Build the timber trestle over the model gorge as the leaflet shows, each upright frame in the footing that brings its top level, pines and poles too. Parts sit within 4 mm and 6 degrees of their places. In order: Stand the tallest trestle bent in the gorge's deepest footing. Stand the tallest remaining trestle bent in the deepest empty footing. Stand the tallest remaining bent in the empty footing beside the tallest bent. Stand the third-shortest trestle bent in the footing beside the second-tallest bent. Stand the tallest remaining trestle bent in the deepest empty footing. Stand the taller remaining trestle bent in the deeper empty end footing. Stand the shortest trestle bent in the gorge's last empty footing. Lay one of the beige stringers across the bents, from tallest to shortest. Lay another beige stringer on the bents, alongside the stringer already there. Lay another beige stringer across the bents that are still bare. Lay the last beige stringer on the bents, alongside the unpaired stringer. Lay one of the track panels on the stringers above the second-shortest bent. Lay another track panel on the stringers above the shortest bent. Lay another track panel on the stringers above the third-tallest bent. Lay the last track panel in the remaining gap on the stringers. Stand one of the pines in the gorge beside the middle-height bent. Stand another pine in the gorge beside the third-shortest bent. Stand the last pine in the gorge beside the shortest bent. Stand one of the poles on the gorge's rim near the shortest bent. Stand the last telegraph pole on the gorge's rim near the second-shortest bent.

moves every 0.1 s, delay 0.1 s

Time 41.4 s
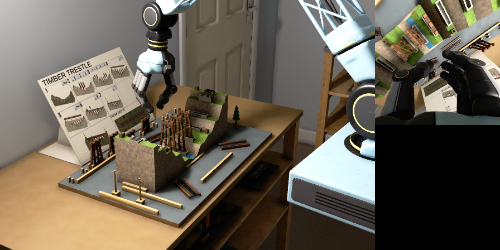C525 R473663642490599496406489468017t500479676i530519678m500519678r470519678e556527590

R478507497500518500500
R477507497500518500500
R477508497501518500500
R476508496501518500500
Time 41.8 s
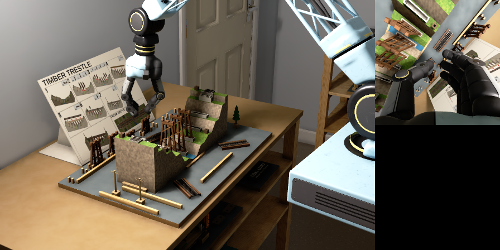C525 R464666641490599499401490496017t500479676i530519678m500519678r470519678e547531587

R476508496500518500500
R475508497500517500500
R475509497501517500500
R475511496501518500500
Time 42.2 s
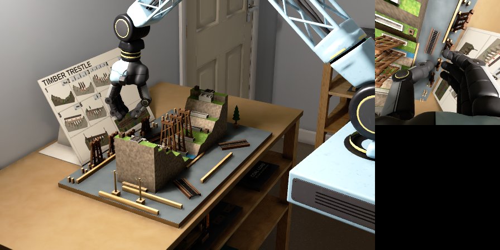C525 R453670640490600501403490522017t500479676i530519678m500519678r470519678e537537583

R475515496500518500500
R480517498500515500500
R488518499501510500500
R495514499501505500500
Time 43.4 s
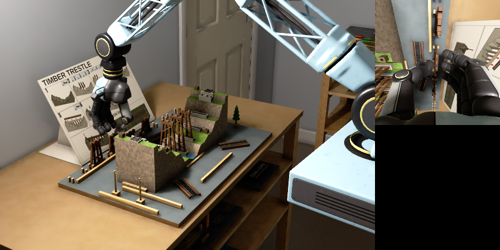C525 R441683638492600504414491550017t500479676i530519678m500519678r470519678e524549579

R500505500
hold
hold
hold
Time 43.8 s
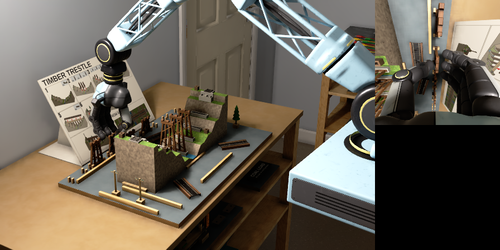C525 R441686638492600505414491550017t500479676i530519678m500519678r470519678e523551580

Rt500504500i500495500m500497500r500497500
Rt500506500i500494500m500495500r500496500
Rr500496500
Rt500506499i500494499m500495500r500495500
Rt500506499i500494499m500495500r500495500
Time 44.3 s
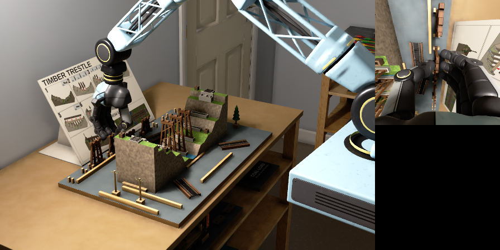C525 R441686638492600505414491550009t500483676i530514679m500515678r470515678e524551580

Rt500506500i500494500m500495500
Rt500499500i500495500m500500499r500495500
Rt500499500i500501500m500500499r500495500
Rt500504498i500499499m500496499r500499500
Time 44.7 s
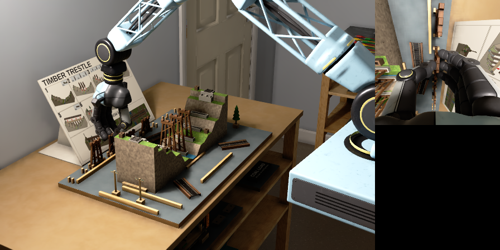C525 R441686638492600505414491550005t500486677i530509679m500514679r470511678e524550580

Rt500506498i500500499r500501499
R500496500
R500489500
R502482499500503500500t500504499i500498500
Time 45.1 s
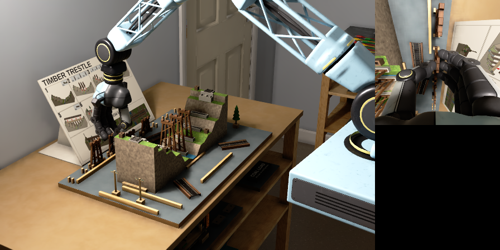C525 R441685638492600505414491550004t500486676i530510678m500514679r470510678e524550580

R506476497500509500500m500496498
R510476494500514501500
R514479490500517501500
R516483489500519500500e505483477
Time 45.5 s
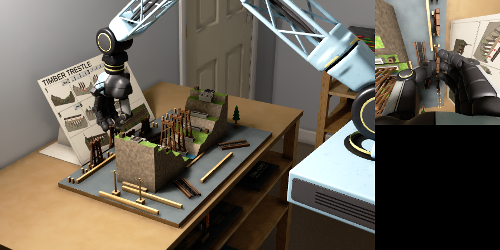C525 R444676637492600506421490560004t500486676i530509678m500514679r470510677e527544576

R516486489500519500500
R516489488500518500500
R517490489500518499500
R516490489500518499500
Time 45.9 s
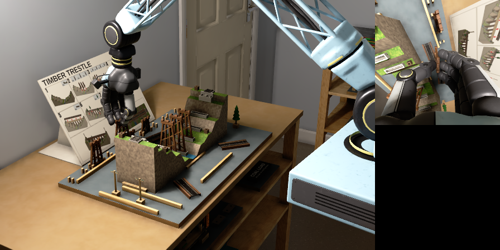C525 R451670632492599508441489580004t500486676i530509678m500514679r470511677e530536566

R515491489501519500500
R515490490501519500500
R516490490500518499500
R515491490500518499500
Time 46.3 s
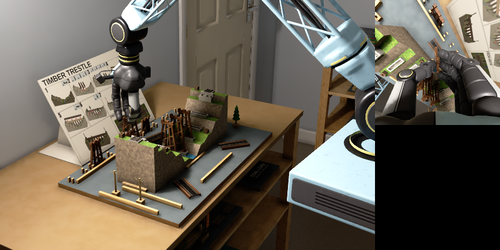C525 R458666627495599510466489593004t500486676i530509678m500514679r470511677e532531558

R515491490501518500500
R516490489501518500500
R515490489500519499500
R515491489500519499500
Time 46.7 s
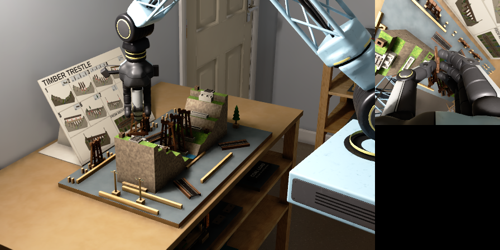C525 R464662623497599511492488599004t500486676i530509678m500514679r470511677e535527550

R516492489500518499500
R517491488501518500500
R519492488501518500500
R518498488500518499500
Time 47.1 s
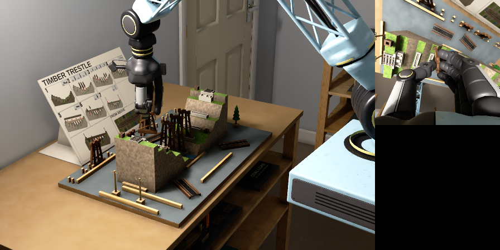C525 R471658618501599512521488597004t500486676i530509678m500514679r470511677e538523543

R517506488500518499500
R514514490500516499500
R507518494500512499500
R502515499500507499500
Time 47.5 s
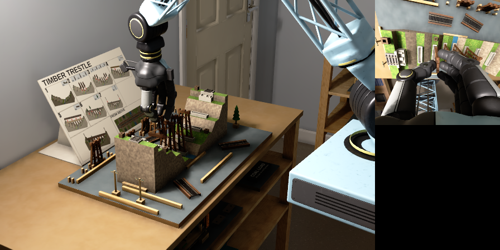C525 R479660613504599511545488588004t500486676i530509678m500514679r470511677e539522537

R500508501
R501501500
hold
hold
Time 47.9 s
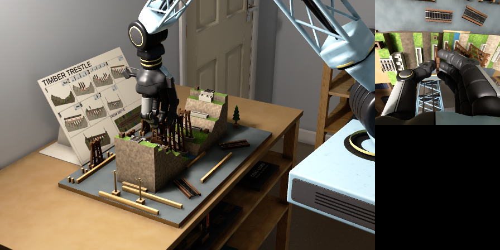C525 R479664612506599511551488585004t500486676i530509678m500514679r470511677e536524537

R500502499499502501500
R500504499498503502500
R500503500498502502500
hold
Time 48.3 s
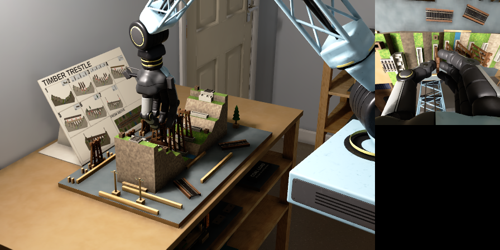C525 R479665612504599509553490584004t500486676i530509678m500514679r470511677e536524538

R500500499
hold
hold
R500501501
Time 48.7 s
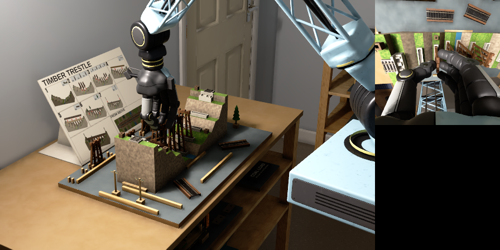C525 R479666612504600508553491584004t500486676i530509678m500514679r470511677e536524538

R500503500
R500505500
R500505500
R501506500
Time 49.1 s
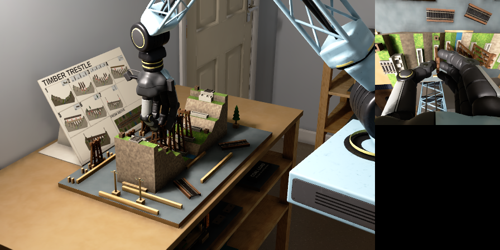C525 R479667612504600508553491584004t500486676i530509678m500514679r470510677e535525539

R501506500
R500504500
hold
hold
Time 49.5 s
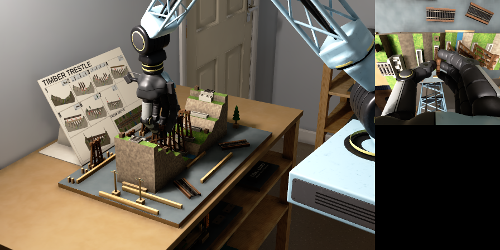C525 R479669612504600508553491584004t500487676i530509678m500514679r470511677e535526539

hold
R500498500
R500496500
R500497501502498499500
R499499501504496498500
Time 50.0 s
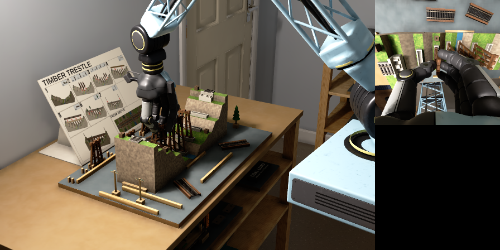C525 R479668612504600508553491584004t500487676i530509678m500514679r470511677e535525539

R499500500504496498500
hold
hold
R500500500
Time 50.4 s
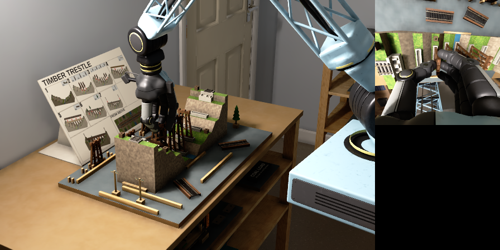C525 R479668612505599513549486586004t500487676i530509678m500514679r470511677e534526536

hold
R500501499
R500502500
R500504500
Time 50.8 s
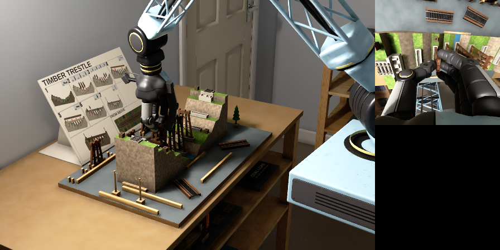C525 R479668612505599513549486586004t500487676i530509678m500514679r470511677e534526536

R500505500
R500506500
R500506500
hold
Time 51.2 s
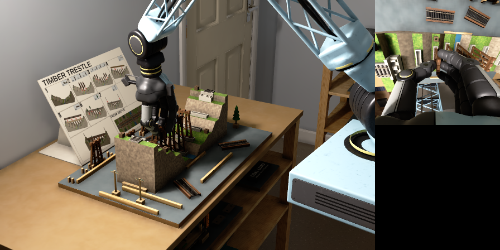C525 R479670612505599513549486586004t500487676i530509678m500514679r470511677e533527537

hold
hold
hold
Ri500499499m500497499
Rt500501500m500499500
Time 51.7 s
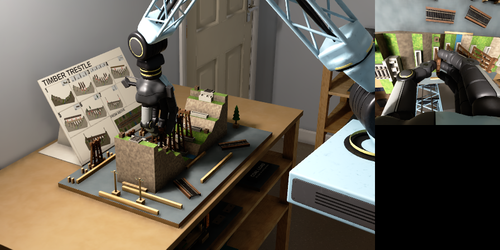C525 R479671612505599513549486586004t500487676i530509678m500514679r470511677e532527537

Rt500499500i500501500m500501500r500501500
hold
Rt500499500i500502501m500501500r500502500
Rt500499500i500502500m500501500
Rt500496500i500504500m500503500r500503500
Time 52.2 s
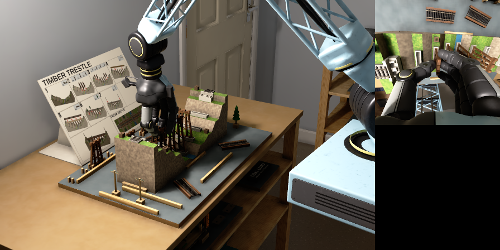C525 R479671612505599513549486586007t500485677i530510678m500515679r470512677e532527537

Rt500493499i500509499m500506499r500507500
Ri500508500m500505499
Rm500502499
Rt500498500r500502501
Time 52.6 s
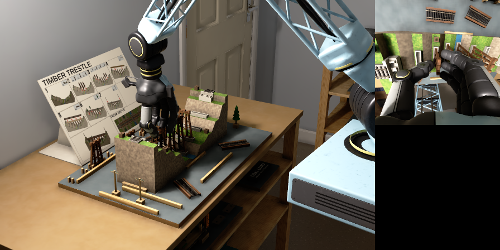C525 R479671612505599513549486586017t500480676i530517678m500520678r470518677e532527537

Rm500499500
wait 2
R500499500
R500493500
R500486500500499500500
R497480501499493500500
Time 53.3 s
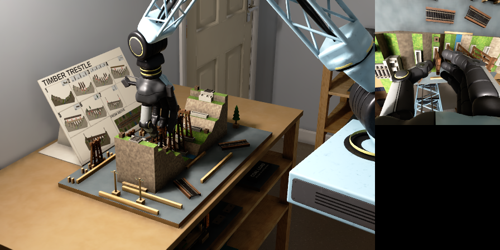C525 R479670612505599513549486586018t500478676i530518678m500519678r470519678e533527536

R492478501499486500500
R485483502500483500500
R480490503500483500500
R478497503499482500500e495504508
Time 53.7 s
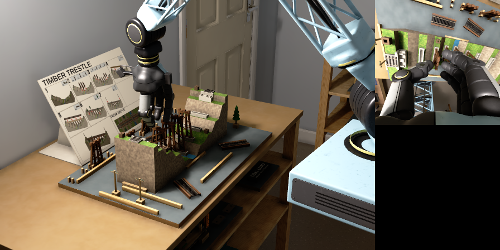C525 R475661612503599514534486593018t500478676i530518678m500519678r470519678e538523538

R478500504499482500500
R479503503499482500500
R480504503499482500500
R480505503499482501500
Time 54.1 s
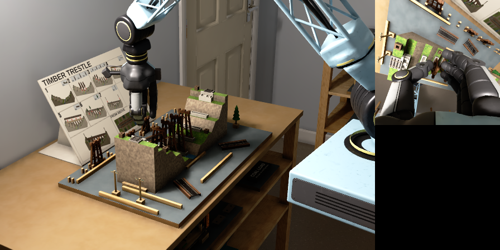C525 R466661614500599513507487599018t500478676i530518678m500519678r470519678e535525542

R481505502499482501500
R481505503500482500500
R481505503500482500500
R481505503499482500500
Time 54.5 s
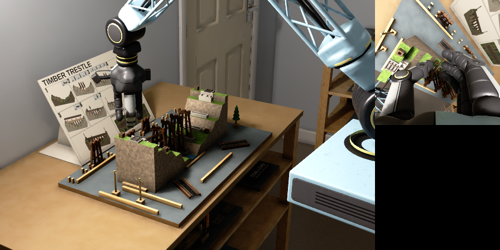C525 R457663615497599512480488597018t500478676i530518678m500519678r470519678e533528547

R481505503499482500500
R481505503499482500500
R481505502499482501500
R480505503499483501500
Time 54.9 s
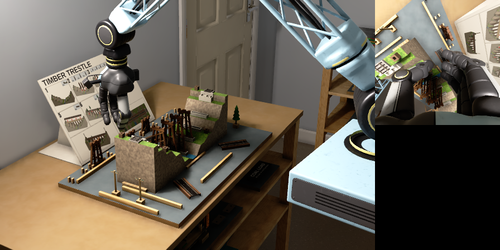C525 R449665616495599510454489588018t500478676i530518678m500519678r470519678e530532554

R479506504499483500500
R478506503500482500500
R478507502500482500500
R479510503499482500500
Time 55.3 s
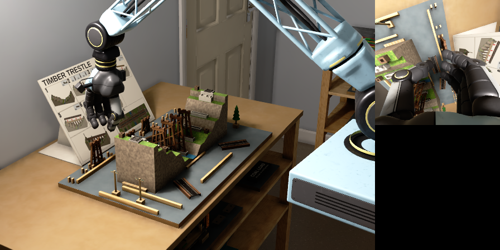C525 R439668617493599507432490573018t500478676i530518678m500519678r470519678e526537560

R480514503499483500500
R485517503500487500500
R492516501500491500500
R497510500500495501500
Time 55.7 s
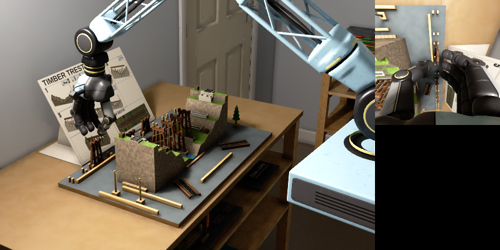C525 R431674618492600505416491554018t500478676i530518678m500519678r470519678e522545566

R500503501
hold
hold
R500508500
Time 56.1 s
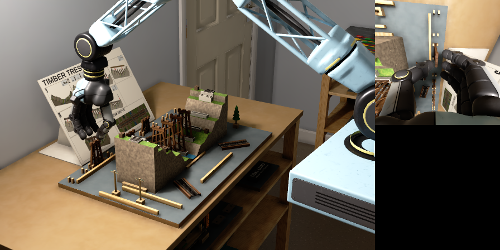C525 R430676618492600505414490550018t500478676i530518678m500519678r470519678e521546567

R501515499
R501516499
R500511500
R500505500
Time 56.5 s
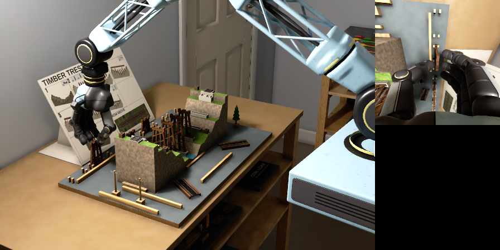C525 R430681618492600505414491550018t500478676i530518678m500519678r470519678e520548568

R500501500
hold
hold
Rt500502500i500498500m500498500r500498500
Rt500505500i500495500m500495500r500494500
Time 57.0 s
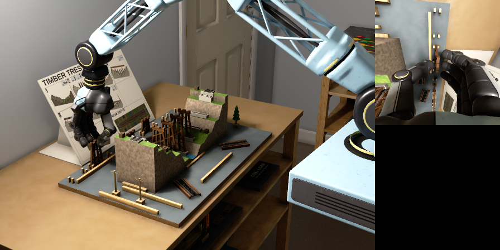C525 R430682618491600505414490550018t500478676i530518678m500519678r470519678e520549568

hold
Rt500505500i500495500m500495500r500494500
Rt500505500i500495500m500495500r500494500
Rt500505500i500495500m500495500r500494500
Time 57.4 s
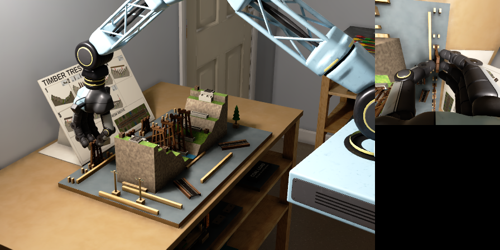C525 R430682618491600505414490550008t500483676i530513678m500514678r470513678e520549568

Rt500501500i500495500m500499500r500494500
Rt500502499i500499499m500498499r500499499
R500499500t500503498r500500499
R500493500
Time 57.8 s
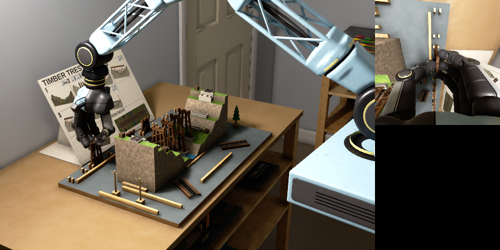C525 R430682618491600505414490550005t500485676i530510678m500513678r470508678e520549568

R500485500500499500500t500504499i500499500m500496499r500499500
R502476501500496500500
R505471503500492500500
R511467506500488500500
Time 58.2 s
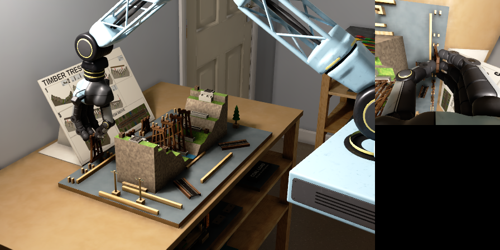C525 R431675618491600504412490547004t500485676i530510678m500513679r470509678e522546568

R518466510500485500500
R524469513500482500500
R528474515499481500500
R530480515499482500500
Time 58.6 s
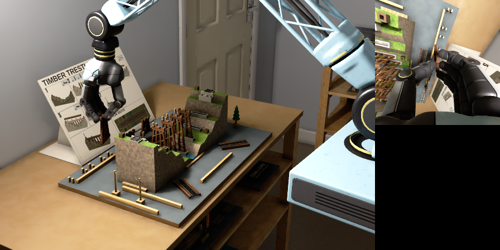C525 R439661623490599503404489524004t500485676i530510678m500513679r470508678e532536571

R531485516500482500500
R531487516500482500500
R530488516499482500500e523488511
R530489516499482499500
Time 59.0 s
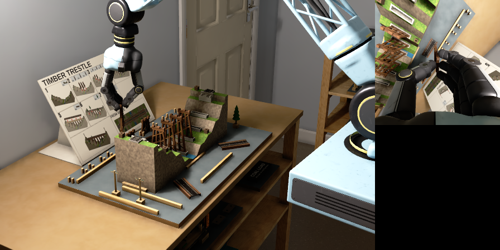C525 R452654630489599500401489497004t500485676i530510678m500513679r470508678e544528577

R530490515499481499500
R530489515500481500500
R531489516500482500500
R530488515499482500500
